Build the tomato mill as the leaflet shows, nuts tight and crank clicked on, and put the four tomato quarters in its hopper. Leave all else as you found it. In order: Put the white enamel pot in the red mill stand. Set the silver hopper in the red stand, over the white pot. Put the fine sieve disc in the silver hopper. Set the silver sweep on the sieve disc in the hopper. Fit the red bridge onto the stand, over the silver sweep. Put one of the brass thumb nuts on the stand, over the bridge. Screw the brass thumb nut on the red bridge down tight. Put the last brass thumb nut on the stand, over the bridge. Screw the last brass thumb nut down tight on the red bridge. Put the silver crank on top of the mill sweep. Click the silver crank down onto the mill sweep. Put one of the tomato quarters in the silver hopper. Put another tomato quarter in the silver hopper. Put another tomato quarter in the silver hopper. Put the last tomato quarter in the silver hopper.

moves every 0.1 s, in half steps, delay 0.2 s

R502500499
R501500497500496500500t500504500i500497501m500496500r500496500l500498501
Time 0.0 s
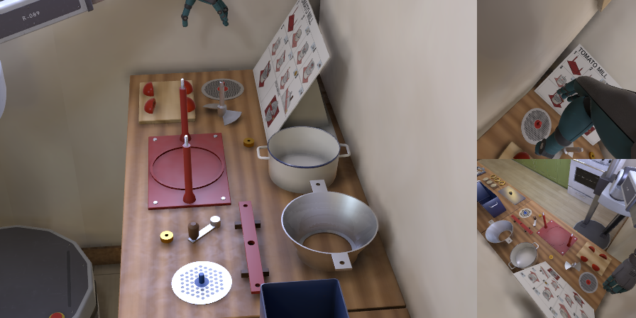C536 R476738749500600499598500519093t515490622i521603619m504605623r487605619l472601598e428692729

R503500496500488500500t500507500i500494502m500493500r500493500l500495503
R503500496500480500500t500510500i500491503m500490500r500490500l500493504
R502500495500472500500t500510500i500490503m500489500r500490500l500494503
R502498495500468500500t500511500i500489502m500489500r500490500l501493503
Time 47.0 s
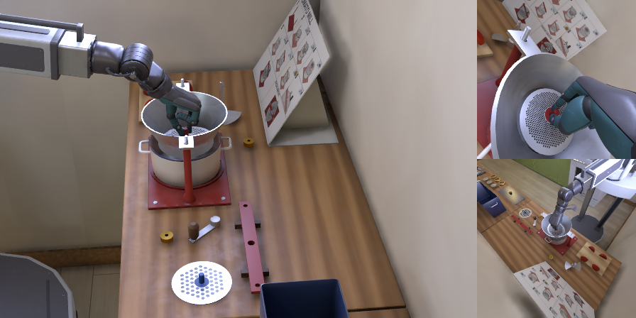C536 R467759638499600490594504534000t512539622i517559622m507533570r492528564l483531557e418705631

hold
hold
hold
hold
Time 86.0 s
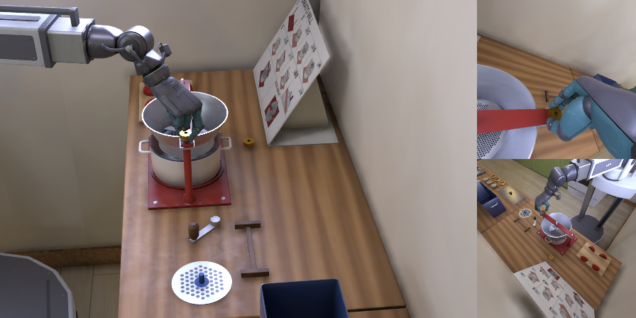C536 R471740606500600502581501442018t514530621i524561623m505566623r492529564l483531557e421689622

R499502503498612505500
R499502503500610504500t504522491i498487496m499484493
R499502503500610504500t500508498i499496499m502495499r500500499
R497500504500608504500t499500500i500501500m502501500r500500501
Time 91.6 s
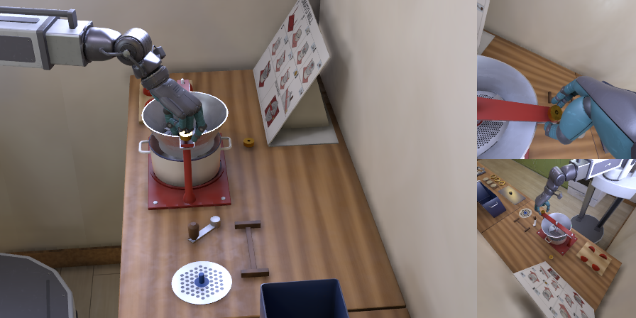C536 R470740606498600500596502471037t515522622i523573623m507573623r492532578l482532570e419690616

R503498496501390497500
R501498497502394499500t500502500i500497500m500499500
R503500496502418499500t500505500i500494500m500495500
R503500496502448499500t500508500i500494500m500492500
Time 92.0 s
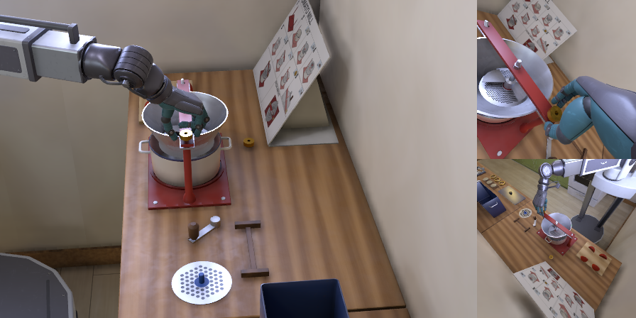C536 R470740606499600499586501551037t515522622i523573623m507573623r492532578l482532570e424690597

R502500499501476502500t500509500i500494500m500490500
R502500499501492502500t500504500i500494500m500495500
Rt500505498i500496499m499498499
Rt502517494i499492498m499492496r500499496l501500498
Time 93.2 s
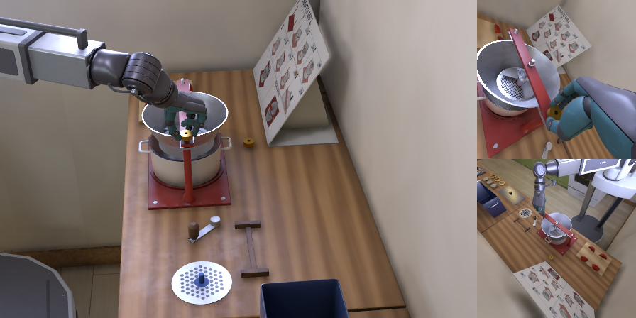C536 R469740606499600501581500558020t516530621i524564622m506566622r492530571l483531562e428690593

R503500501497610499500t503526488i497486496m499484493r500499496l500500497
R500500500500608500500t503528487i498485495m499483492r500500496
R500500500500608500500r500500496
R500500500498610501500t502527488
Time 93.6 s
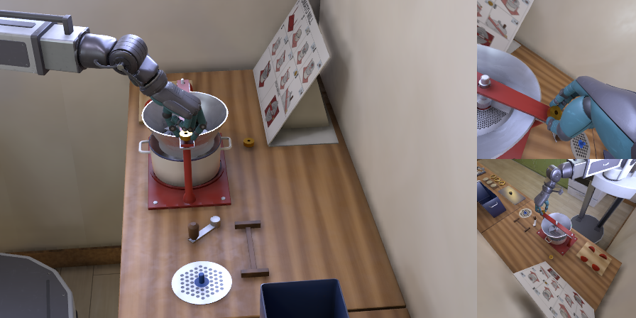C536 R470740606499600501598501479019t515531621i524564623m506567623r492529567l484531558e418690611

R500500500496612502500
R500500500497610504500
R499500498499610503500
R499500498499612503500
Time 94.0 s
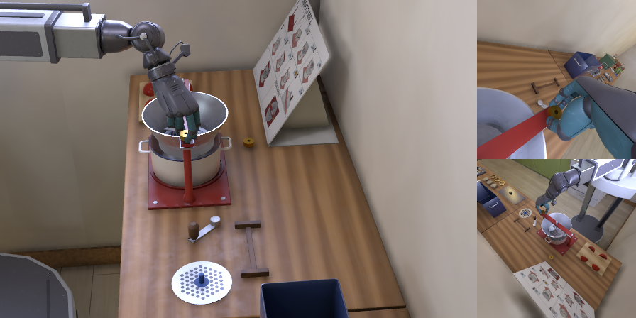C536 R470740606501600501551500414019t516531621i525564622m505567622r492529565l483531556e426690628

R497500499500612504500t500514495i498492498m500491497
R497500499502610504500t499500500i499500500m500501500r500500501
R498500501501596502500t499500500i500501500r500500501
R498498501499576503500t499500500m500501500r500500499
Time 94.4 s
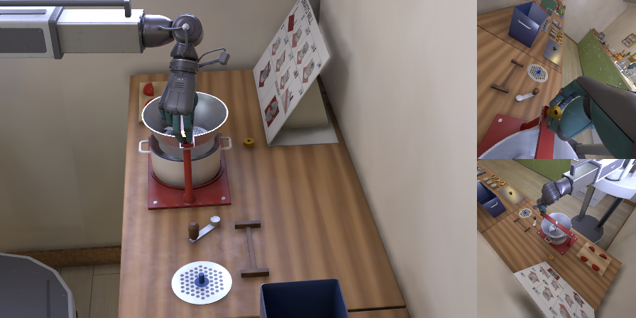C536 R470740605501600500469501405020t517531621i525564623m506567622r492529565l483531556e447690634

R498500501500532504500i500500499m500501500r500500499
R500500500501474502500t500500499i499500500
R501500502502430499500t500496499i500504500m500505500r500500501
R499500503500404500500t499493499i499506500m500505500r500500504l500500502
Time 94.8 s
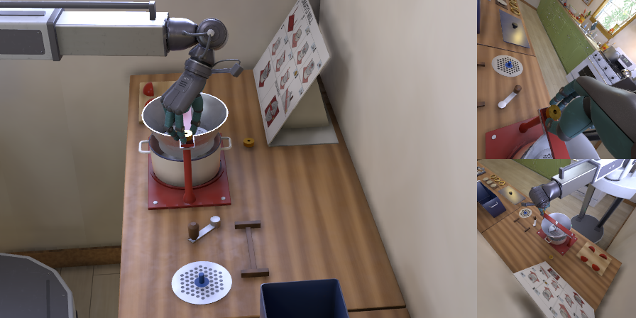C536 R470740605500600500435500424024t516528622i525567622m506569622r492528565l483531557e461690630

R500500500498392501500t499493500i499507500r499502509l499500508
R500498500499388498500t499497501i499503500m501501500l499500506
R500498500499388498500m501499500r499502507l499501509
R500498500499388498500r500501504l500502507
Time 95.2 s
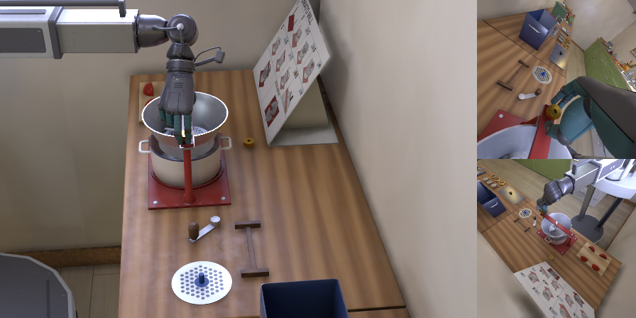C536 R470741606499600501501501400037t515522621i524573623m506574622r492529572l483531561e444690634

R500500500499388498500r500501503l500501506
R500498500501388497500
R502498499501388497500
R501498497500390496500l500501501
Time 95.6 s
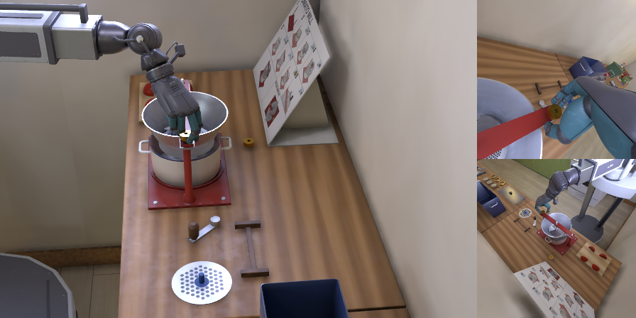C536 R469741606498600501575502434036t515522622i524573623m507573622r492531578l482532569e424690626

R503498496500390496500
R503498496501390497500
R503498496501388497500l500500501
R503498496501388497500
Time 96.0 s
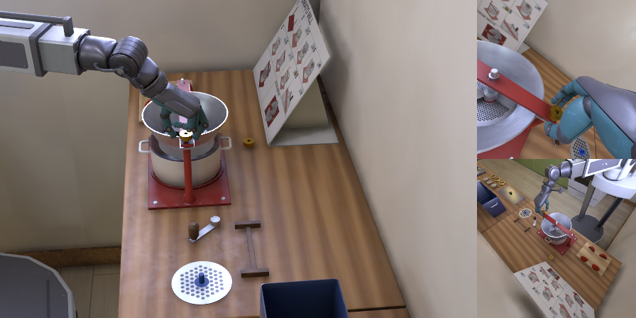C536 R469741606498600500599502511036t515522622i524573623m507573622r491531578l482532570e419690609

R503498496501404497500t500503500i500498500m500498500
R505500497502434499500t500507500i500495500m500494500
R505500497502476499500t500510500i500492500m500491500
R504500498500520500500t500504500i500491500m500496500
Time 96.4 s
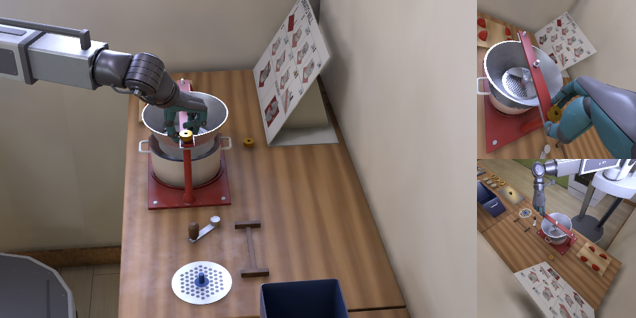C536 R469740606500600500565500576033t515523622i524572623m507572622r491531578l482532570e430690592

R502500499500558500500t500498500i500496500m500501500
R501502502500588500500t501506498i499499500m499496499
R501502502500604500500t503519493i498494498m499490496r500499496l501500498
R501500502499610498500t504530488i498487496m499484494l501499496
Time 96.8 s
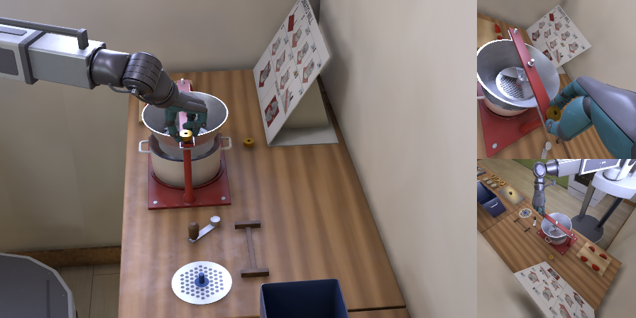C536 R470740605499600500581500558025t514527622i524566623m507568623r491531578l482532570e428690593

R503498501499610498500t504531486i498484495m499483493r500499496l502499496
R503498501497610499500t503529487m499483493r500499496l502499496
R504498500497610499500r500499496l502500496
R504498498497610499500m500482493r500499496l501499496
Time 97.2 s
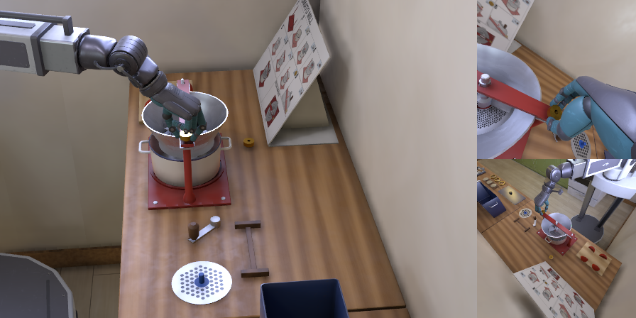C536 R470741606499600501598501480020t515531621i524565622m506567623r492530575l483531566e418690610

R502498499498610501500r500499496l501499496
R502498499498610501500r500499496l500499496
R502498499500610500500r500499496
R501498497500610500500r500499496
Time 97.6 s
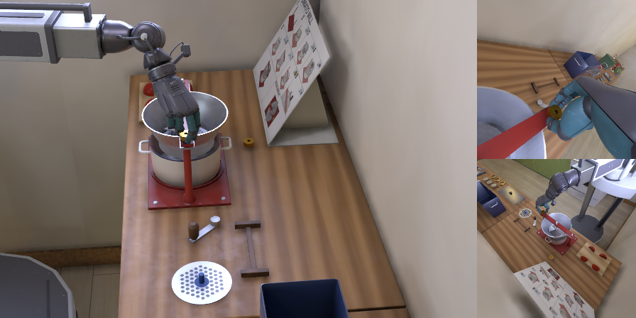C536 R470741606500600501550501414020t515531621i524565622m507567623r492529570l484530561e426690628

R501498497501610502500t501515495i499493499m499491497r500500499
R499498498501610502500t500501500i500501500m500501500r500501502l500500501
R499498498501596502500t500499500
R500500500501574502500i500501500m500501500
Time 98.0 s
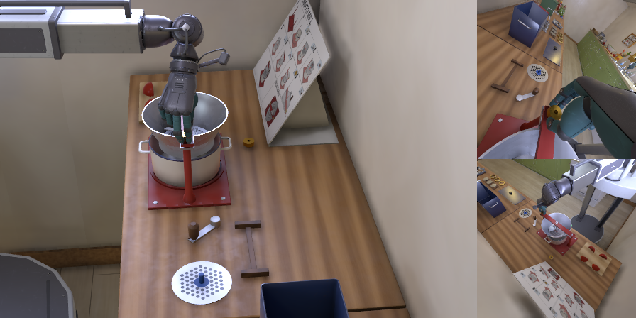C536 R471741605501600500469501405021t515530622i524565623m506567623r492528568l483530558e447690634

R500500500501532502500i500501500
R500500500501476502500t501500500i500501500m500501500
R500500500501430502500t501495500i500505500m500504500l500500501
R501500502500404500500t500492499i499507500m500506499r500501504l500501506
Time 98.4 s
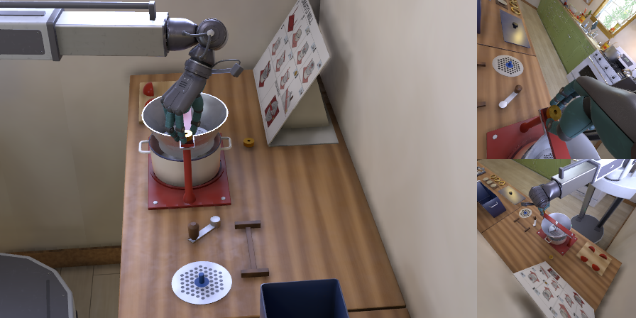C536 R470740605500600500435500424025t515528622i525567623m507569623r492529570l483530559e461690630

R499500503499392498500t500493499m500503499r499501506l500501507
R498500501499388498500t500497500i499502500r499501506l500501505
R500500500499388498500t500500501m500499500
R500498500499388498500i500499500r500501502l500501503
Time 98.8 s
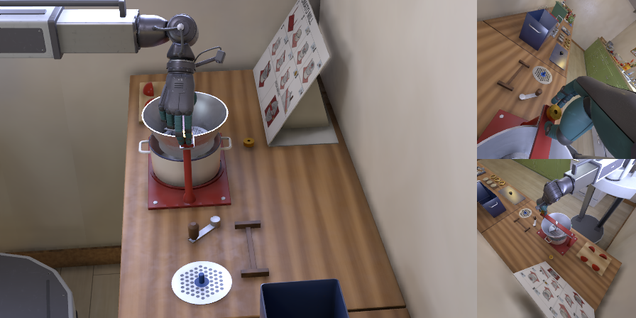C536 R470741606499600501502501400037t515521621i524574623m507574622r492530574l483530565e444690634

R500498500499388498500l499502505
R500500500499388498500l500501503
R500500500500390496500l500501502
R501498497500390496500l500500502
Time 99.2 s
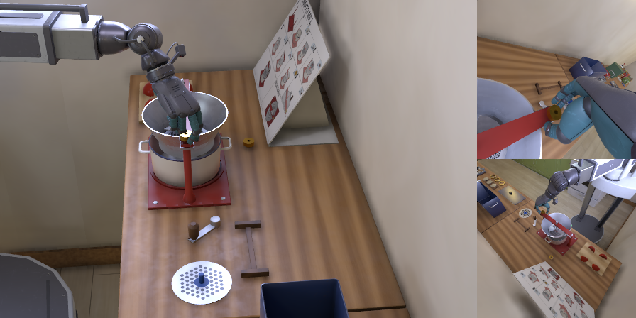C536 R470741606498600500576502435036t515522622i524573623m507573623r491531578l482532569e425690626

R501498497501390497500
R501498497501390497500
R503498496501388497500
R504498498502388499500
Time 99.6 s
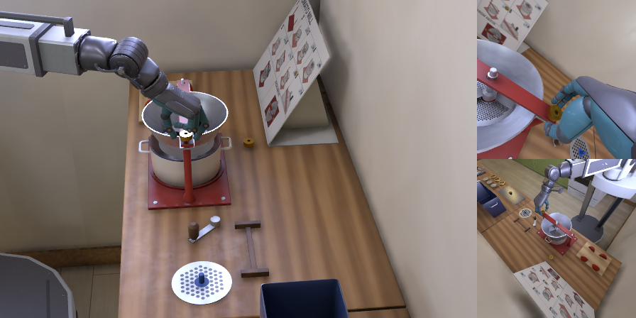C536 R470741606498600499599502512036t515522622i524573623m507573623r491531578l482532570e419690608

R504498498502406499500t500504500i500498500m500497500
R504500498502434499500t500507500i500494500m500494500
R502500499502462499500t500510500i500491500m500491500
Rt500505500i500494500m500496500
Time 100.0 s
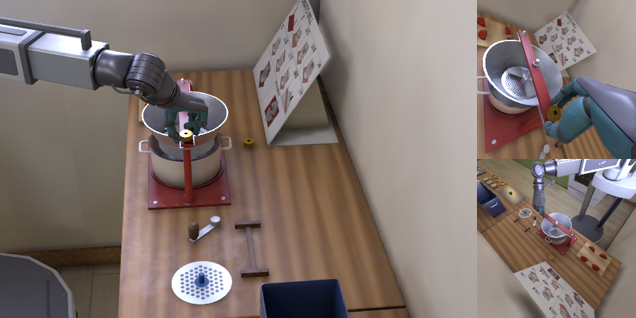C536 R470740605500600499565501576033t515524622i524572623m507571623r491531578l482532570e430690592

Rt500499500i500496500
R502502499501500502500t500507498m499497499l500501500
Rt502520493i499492498m499490497r500499496l501500498
Rt503531487i498486496m499484494l502499496
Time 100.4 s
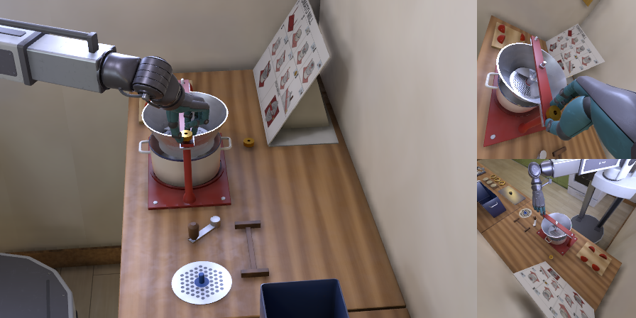C536 R470740605500600500556500583024t515527623i524566623m507567623r491531578l482532570e434690589

R501500502t503532485i498484495m499483493r500499496
Rt503532485i497484495m499482492r500499496l502499496
Rr500499496l501499496
Rr500499496l501499496
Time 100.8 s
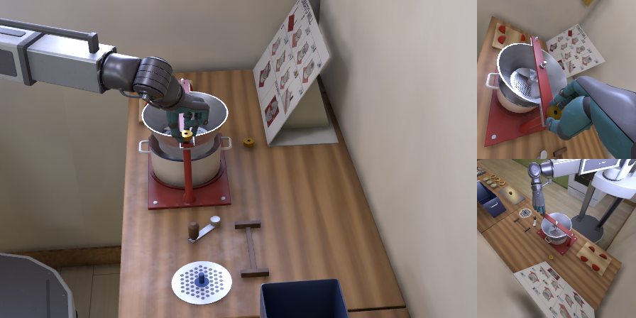C536 R470741605500600500556500583019t515530622i524564623m505566623r492531575l483531566e434690589

R503500501r500499496l501500496
Rm501483493r500499496
Rr500499496l501500498
R503500501500504500500r500499496l500500498
R503500501500524500500
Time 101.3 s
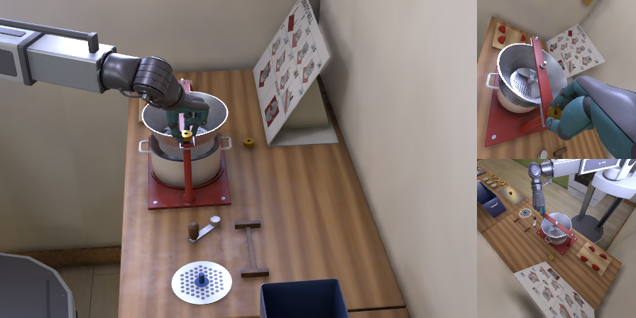C536 R470741605500600500556500583020t516530622i523564623m506566623r492529569l484530560e434690589

R501500502500548500500r500500496l500501499
R502500504500576500500
R502500504500598500500
R501500502500608500500
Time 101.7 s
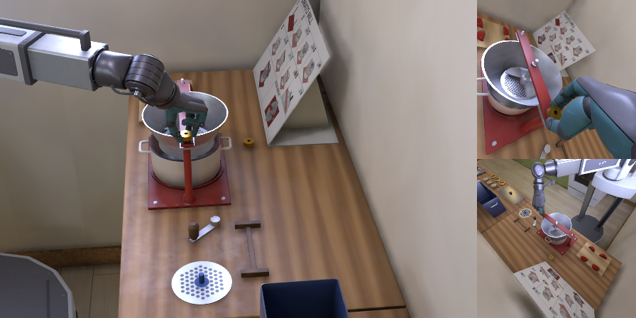C536 R470741605499600500576500565020t515530622i523564623m507566623r492528566l483530558e430690592

R501500502500610500500r500500497l501500500
R501500502499610498500
R501502502497610499500
R501502502498608501500
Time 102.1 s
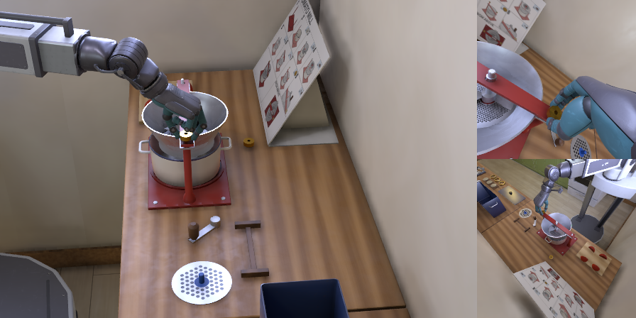C536 R470741606499600501599501490020t515531622i523564623m507566623r492528565l483531557e419690608

R503500501498610501500
R503500501499612503500
R501500502499612503500
R500500500499610503500t504530486m499481492
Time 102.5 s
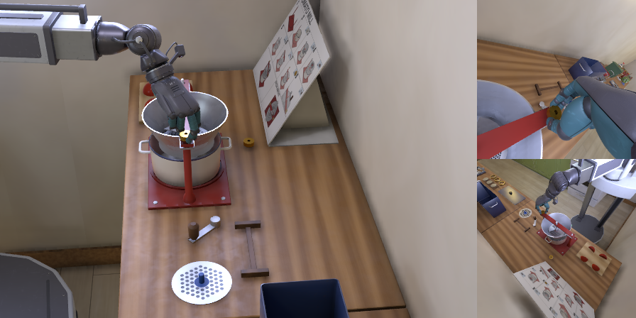C536 R470741606500600501559501419020t515531622i523564623m507567623r492528564l483531556e424690626

R500500500499610503500t503523490i499488497m499485494r500500499
R500500500501610502500t500508497i500496499m499495498
R500500500501606502500t499500500i499500500m500501500r499500500l499500500
R501500502500588504500t499500500i499501500m500501500r499500500l499500500
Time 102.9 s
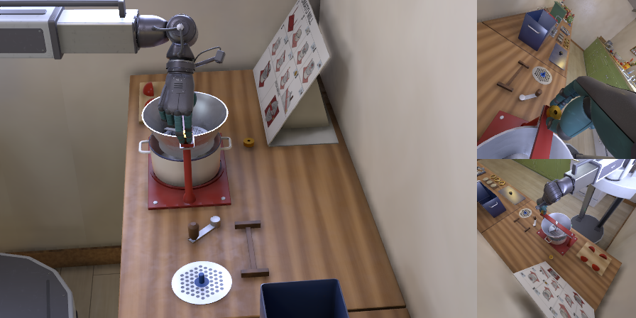C536 R470741605501600500480500402020t516531622i524565623m507567623r492528564l483531556e444690634

R501500502500558504500t499500500i499501500m500501500r500500499l501500500
R501500502501502502500t500500499m500501500r501500500l501500500
R499500503502450499500t500498500i499502500m500502500
R499500503500416500500t500492500i500506500m500506500r500500503l500500502
